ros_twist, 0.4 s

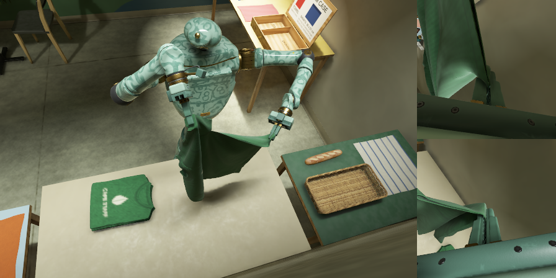R 505 -183 1645, 80 13 -58, 59 -33 74, 3. L 484 220 1354, 67 -68 -30, 75 62 24, 3. Base. Camera 945 -298 2293, -47 20 -86, 27 96 8

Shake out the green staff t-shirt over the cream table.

right_twist: {linear: {x: -0.003, y: -0.007, z: -0.002}, angular: {x: 0.01, y: -0.01, z: -0.01}}
right_gripper: {position: 0.003}
left_twist: {linear: {x: 0.001, y: 0.078, z: 0.080}, angular: {x: 0.00, y: 0.04, z: -0.05}}
left_gripper: {position: 0.003}
cmd_vel: {linear: {x: 0.000, y: 0.000}, angular: {z: 0.000}}
